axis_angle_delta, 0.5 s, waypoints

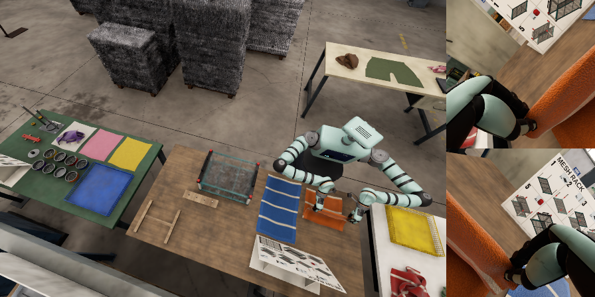R 524 -87 919, 9 0 -100, 100 1 9, 2, tips 13 26 105, 19 40 105, 7 41 106. L 523 129 920, 9 -1 -100, -100 0 -9, 1, tips 14 -28 105, 18 -41 105, 4 -42 106. Base. Camera 1001 -597 2125, -51 -15 -85, -31 95 2

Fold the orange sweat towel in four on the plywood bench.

right position: -4.8 0.1 -3.1; rotation: -0.11 0.98 0.17 2.1; gripper: 0.0; thumb: 0.2 2.3 -0.9; index: -0.3 -1.3 -0.7; middle: -0.2 -0.8 -0.5
left position: -4.8 0.2 -3.2; rotation: 0.19 0.98 0.01 2.3; gripper: 0.0; thumb: 0.1 -2.2 -0.9; index: -0.2 1.4 -0.7; middle: 0.0 0.8 -0.5
base: 0.0 0.0 0.0
